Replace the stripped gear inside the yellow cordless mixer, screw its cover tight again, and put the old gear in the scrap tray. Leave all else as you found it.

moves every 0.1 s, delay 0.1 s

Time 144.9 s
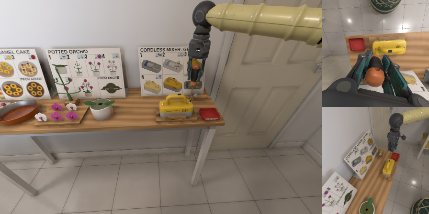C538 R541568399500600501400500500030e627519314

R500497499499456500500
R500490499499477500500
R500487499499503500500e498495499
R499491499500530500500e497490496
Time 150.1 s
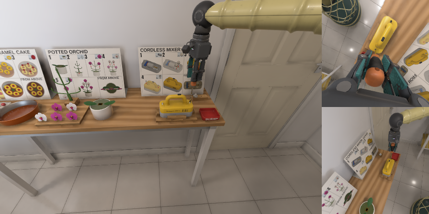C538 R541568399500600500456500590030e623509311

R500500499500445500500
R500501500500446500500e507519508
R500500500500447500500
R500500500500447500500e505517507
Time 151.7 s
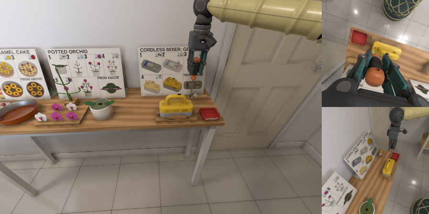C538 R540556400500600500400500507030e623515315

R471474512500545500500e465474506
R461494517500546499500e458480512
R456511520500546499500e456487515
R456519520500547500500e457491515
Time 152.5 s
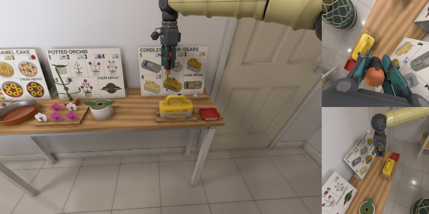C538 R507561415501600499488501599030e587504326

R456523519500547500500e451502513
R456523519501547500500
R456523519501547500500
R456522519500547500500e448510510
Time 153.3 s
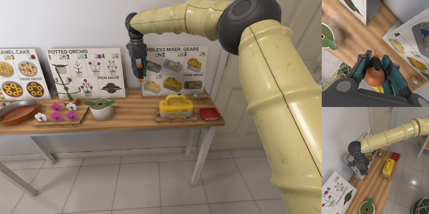C538 R471580432501600499594499534030e542512337

R487519506501516501500
R497514502
R501507500
R500502500
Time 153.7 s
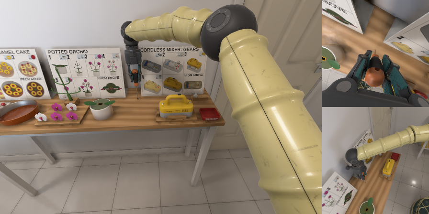C538 R467586434500600500598500520030e538515338

hold
hold
hold
hold
hold
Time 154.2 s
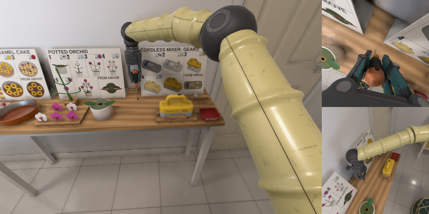C538 R467586434500600500598500520030e538515338

R501499500
hold
hold
hold
R500500499500500500508
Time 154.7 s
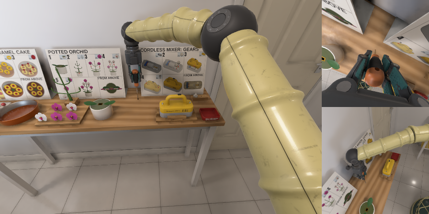C538 R468586434500600500598500520030e538515338

R500502499
R500503500
R500504500
R500504500
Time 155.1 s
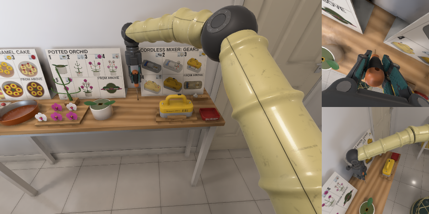C538 R468588434500600500598500520031e539515338

R500504500
R500504500
R500500500
hold
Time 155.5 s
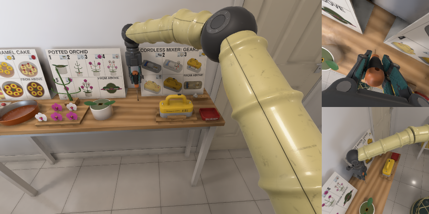C537 R468588434500600500598500520031e538516338

hold
hold
hold
hold
R502501493
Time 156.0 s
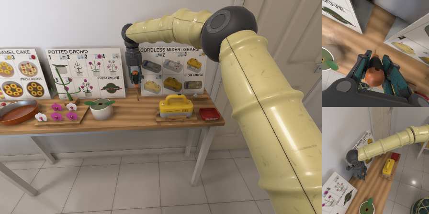C538 R468588434500600500598500520031e539515338

R503502486499501500500
R505504480
R505505477
R505507474
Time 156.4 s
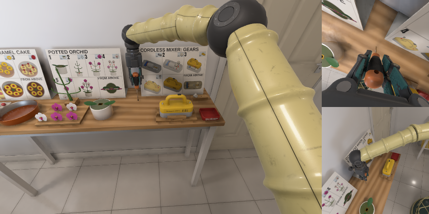C537 R469589428500600500598500519031e544509335

R506509471
R507513470e518485491
R507516469e518487492
R506520470e515489493
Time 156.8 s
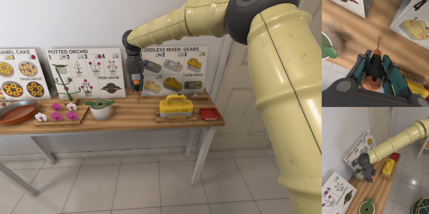C538 R472595414500600500598500519031e551502331

R506522472e512492494
R505525475e509496497
R505528478e506498499
R504528482e503501501
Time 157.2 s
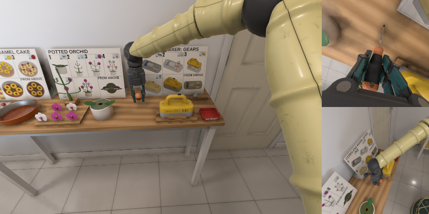C537 R474605404500600500598500519031e555499329

R503528485e502504502
R502526489e500505504
R502523492500500500500e499506505
R501519495
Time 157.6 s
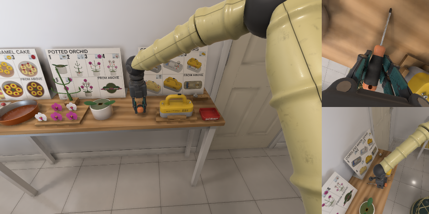C538 R475618398500600500598500519031e555501330

R500516497500500500516
R500509499
R500503499
hold
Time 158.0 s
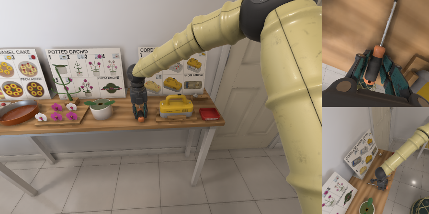C538 R475622397500600500598500519047e554502331

hold
hold
R500493500
R501484500500499500500
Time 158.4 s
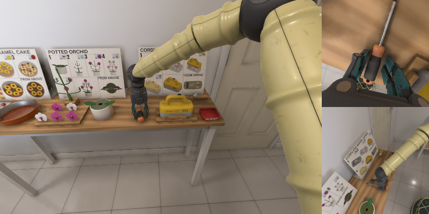C538 R475622397500600500598500519047e554502331

R506473500500494500500
R512467501500488500500e521491493
R523465501500480500500e534493493
R532466502500472500500e542496493
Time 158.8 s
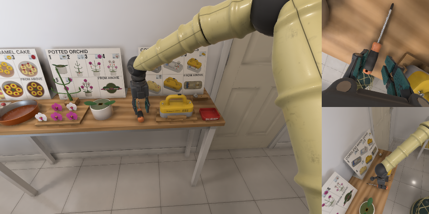C537 R479610397500600500595500531047e563498327

R535466502500468500500e546498493
R535466501500468500500e545500493
R535467502500468499500e543502492
R536467502500468499500
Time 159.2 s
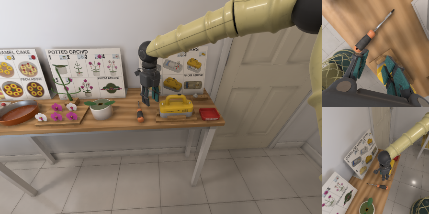C538 R494595397500600500570500571047e582498323

R537472502500468500500
R540478502500468500500
R544488502500468499500e542513493
R544495502500469499500e542517494
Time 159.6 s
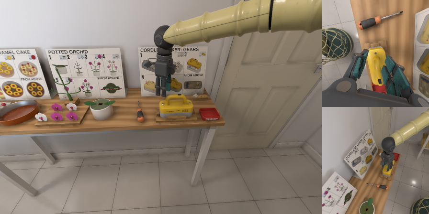C537 R511584398500600500530500596047e600501319

R531501502500475500500
R514503501500482500500
R502503500500491499500
R500501500
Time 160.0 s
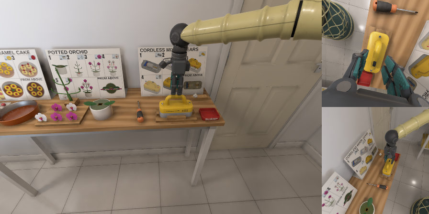C537 R521585398500600500496500600047e608505318

hold
R500499499500500500500
R499500500
R501506501
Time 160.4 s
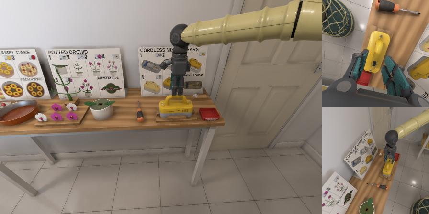C538 R522585398500600500496500600047e608505318

R503512502
R502516501
R500517500
R499517500e502509505
